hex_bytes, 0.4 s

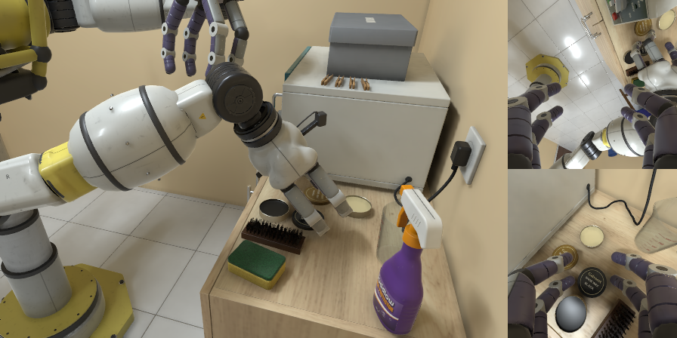R 148 457 629, 54 82 19, 33 0 -94, 84, tips 29 -55 234, 29 54 235, -29 54 235, -29 -54 235. L -121 201 798, -12 96 -25, 68 -11 -73, 139, tips 29 83 235, 29 -82 235, -29 -83 234, -29 82 235. Camera 501, 0 51 86, 100 -1 0

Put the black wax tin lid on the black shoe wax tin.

7D080084F80080080095D8008008008008008008008008008008008008037FD7FF8008008004EC800800800800800800800800800800800800
